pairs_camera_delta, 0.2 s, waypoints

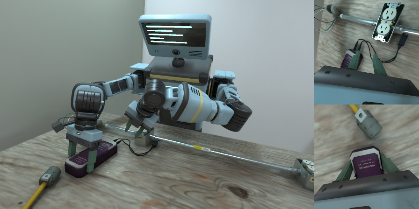R -253 195 553, -16 98 9, -89 -19 41, 78. L -97 107 658, -43 69 58, 82 57 -5, 37. Base. Camera 379, 7 -96 -27

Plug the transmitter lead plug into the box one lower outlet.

R: position x=-1 y=+0 z=+0 rotation rx=+0.4 ry=+0.1 rz=-0.1 grip=-10 | L: position x=+10 y=+0 z=+1 rotation rx=+8.4 ry=-10.6 rz=-13.6 | base forward=+0 left=+0 turn_left=+0.0
